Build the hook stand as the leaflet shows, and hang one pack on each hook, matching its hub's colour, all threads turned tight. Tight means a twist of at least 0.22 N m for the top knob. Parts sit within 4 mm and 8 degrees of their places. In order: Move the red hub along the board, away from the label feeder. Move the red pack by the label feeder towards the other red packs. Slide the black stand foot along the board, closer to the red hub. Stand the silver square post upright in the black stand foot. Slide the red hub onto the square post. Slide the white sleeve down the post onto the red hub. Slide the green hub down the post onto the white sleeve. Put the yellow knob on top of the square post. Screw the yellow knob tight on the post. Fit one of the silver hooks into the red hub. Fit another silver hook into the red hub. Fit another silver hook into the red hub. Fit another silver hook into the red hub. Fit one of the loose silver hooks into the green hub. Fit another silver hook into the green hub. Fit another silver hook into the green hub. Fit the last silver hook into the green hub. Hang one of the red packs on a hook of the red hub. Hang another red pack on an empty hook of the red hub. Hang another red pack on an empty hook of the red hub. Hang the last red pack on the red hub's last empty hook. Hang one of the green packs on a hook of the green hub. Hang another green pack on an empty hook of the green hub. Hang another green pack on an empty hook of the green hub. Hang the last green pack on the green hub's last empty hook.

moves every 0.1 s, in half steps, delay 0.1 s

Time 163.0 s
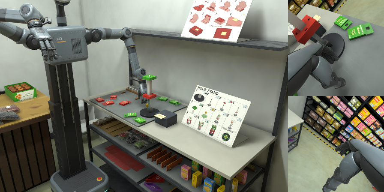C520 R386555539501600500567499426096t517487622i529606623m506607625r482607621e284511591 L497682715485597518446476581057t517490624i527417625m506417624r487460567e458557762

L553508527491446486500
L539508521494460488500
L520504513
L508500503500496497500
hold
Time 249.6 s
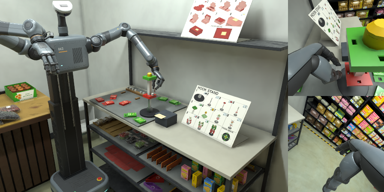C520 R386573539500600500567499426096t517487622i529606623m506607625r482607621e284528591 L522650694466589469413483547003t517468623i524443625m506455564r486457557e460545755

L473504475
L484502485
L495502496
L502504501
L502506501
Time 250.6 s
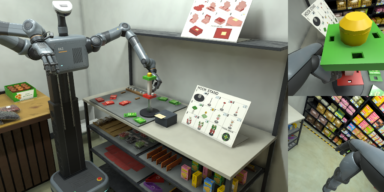C520 R386573538501600500567499426096t517487622i529606623m506607625r482607621e284528591 L518653690467590470413483547003t516468624i524444625m506455564r486457557e460546755

hold
hold
hold
hold
hold
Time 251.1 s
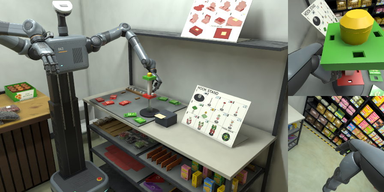C520 R386573538500600500567499426096t517487622i529606623m506607625r482607621e284528591 L518653690467590470413483547003t516468624i524444625m506455564r486457557e460546755

hold
L499500502
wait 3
L500510500500498500500t501496499i500504499
L499518502500496500500t501500500i500501500
L497516500500496500500t500501500i500499500
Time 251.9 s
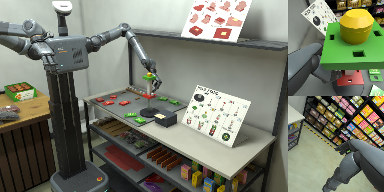C520 R386573538501600500567499426096t517487622i529606623m506607625r482607621e284528591 L517654690467589470413483546003t516469624i524443625m506455564r486457557e461547755

L499508502t500502500i500499500
Lt500502500i500498500
L502500501t500503500i500497500
L505486506t500508500i501488499m500501504r500501503
L515472514t501511500i502482499m500501507r500502506
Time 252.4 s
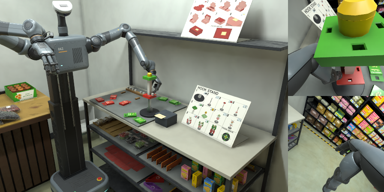C520 R385573538501600500567499426096t517487622i529606623m506607625r482607621e284528591 L517656691467590470412483545008t516472624i525440625m506455564r486457557e461546755

L523470522t500508500i501487499m500501507r500502507
L530476527t500503500i500495500m500500506r500501506
L533480529500498500500m500500504r500501504
L537480535502494501500m500500503
L546480549506480505500
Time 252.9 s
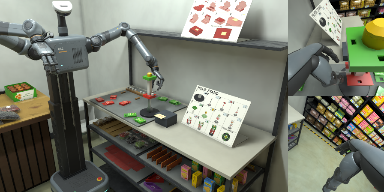C520 R386573539501600500567499426096t517487622i529606623m506607625r482607621e284528591 L524649697468590469412484544022t516480624i526427625m506457573r487460565e460545755

L551482565511464506500r500500501
L534488585510458500500
L513492600507462490500
L490496604506472479500
L474500603505480474500
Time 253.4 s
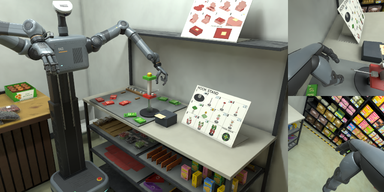C520 R386573538500600500567499426096t517487622i529606623m506607625r482607621e284527591 L533645719480592467402484514022t516480624i526427625m506457574r487460567e454537758

L460504600505486469500
L454508598505490466500e479466492
L453512597505496466500
L450516595507500468500
L448518593505502469500
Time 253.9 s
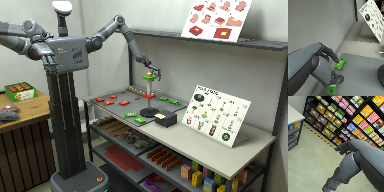C520 R386573538500600500567499426096t517487622i529606623m506607625r482607621e284528591 L523647746511595471401513504022t516480624i526427625m506457574r487460567e448530757

L445522594503504472500
L445526591502508477500
L446532589500512483500
L447540585499518492500
L452550579498522503500
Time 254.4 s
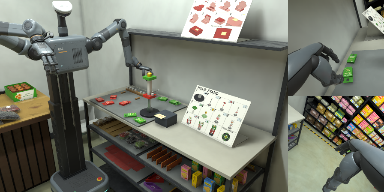C520 R385573539501600500567499426096t517487622i529606623m506607625r482607621e284528591 L510653768528592473406532511022t516480624i526427625m506457574r487460567e452537759

L461562566497528520500
L469574552499534539500
L483576530498536553500
L496574509499534559500
L504560498501526548500
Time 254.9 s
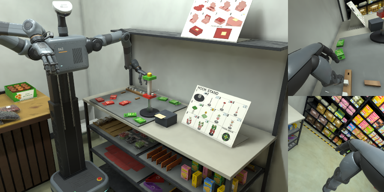C520 R386573539501600500567499426096t517487622i529606623m506607625r482607621e284528591 L499672784489593465408504539022t516480624i526427625m506457574r487460567e458565763

L506546492502518534500
L505524494501510518500
hold
L502498501500500500500
L500498500
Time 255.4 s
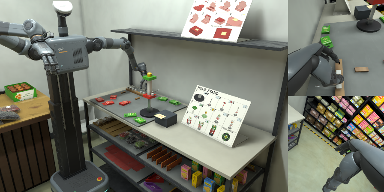C520 R386573538500600500567499426096t517487622i529606623m506607625r482607621e284528591 L499680783465588469415484550022t516480624i526427625m506457574r487460567e458575762

L500502500t501497500i500502500
L503514500t500494500i499504500
L504528498500502500500
L503534500t500494500i500504500
L500536500t500495500i499505500
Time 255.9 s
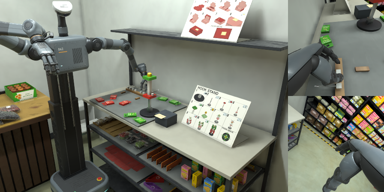C520 R386573538500600500567499426096t517487622i529606623m506607625r482607621e284528591 L499684782464588469415484551015t517475624i526431625m506457574r487460567e457581762

L500532500t500495500
L500526500t500495500i500505500
L500514500t500495500i499505500
Lt500495500i499505500
L500500500t500495500i499505500
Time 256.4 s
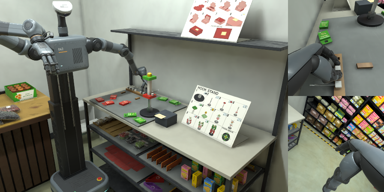C520 R386573539500600500567499426096t517487622i529606623m506607625r482607621e284528591 L499691783465588469415484551004t517468624i525438625m506457574r487460567e455588762

Li499505500
Lt501496499i500504499
Lt501490496i499509496m500500498r500500498
L500500500t502484494i499514494m500500497r500500497e505502494
L500486500t502484494i499515494
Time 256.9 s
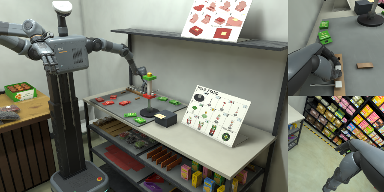C520 R386573539500600500567499426096t517487622i529606623m506607625r482607621e284528591 L499691783465588469415484551000t516465624i525441625m506457574r487460566e455588761

L500468500m500500497r500500497
L496456495498506503500i499515494m500500497r500500497
L488454486496516509500m500500497
L470468463491534518500m500500497r500500497
L454488438488552526500
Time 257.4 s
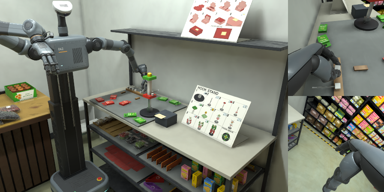C520 R386573539500600500567499426096t517487622i529606623m506607625r482607621e284528591 L497682780458586471421481558000t515464623i525441625m506456569r487460561e459579761

L444502421489560524500t505486496m500500497r500500497
L437508413492560521500
L434504411492560517500m500500497r500499498
L431500411493560512500
L428494412495562506500
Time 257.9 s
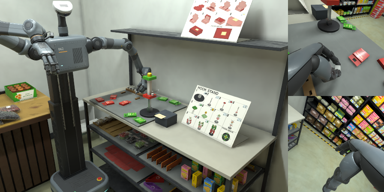C520 R386573539500600499567499426096t517487622i529606623m506607625r482607621e284528591 L480682760433574495466476591000t515464623i525441625m506456565r487459558e464572755

L428488412495562504500m500499499r500499499
L431478411493562500500
L433472413494564495500
L433466413493566492500
L434460414490566490500
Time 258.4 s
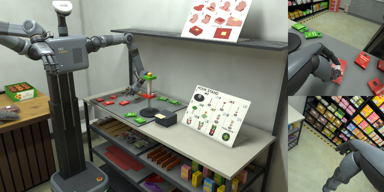C520 R386573539500600499567499426096t517487622i529606623m506607625r482607621e284528591 L462677738440574530522479595000t515464623i525441625m506455564r487458557e464559754

L439452415488566489500
L446448415490568487500
L458446416490568487500
L466444418488568486500
L480444420488568486500
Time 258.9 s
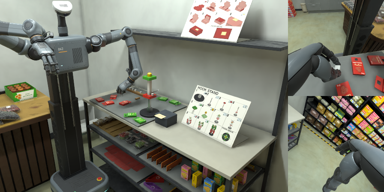C520 R385573539500600499567499426096t517487622i529606623m506607625r482607621e284528591 L449666718472583549569482570000t515464623i525441625m506455564r487458557e464552754

L490446420490568487500e526502465
L504450421491568488500t506485495i499516494r500499500e535510449
L520454420493568490500e541512435
L536460422497568490500
L550466423499566492500
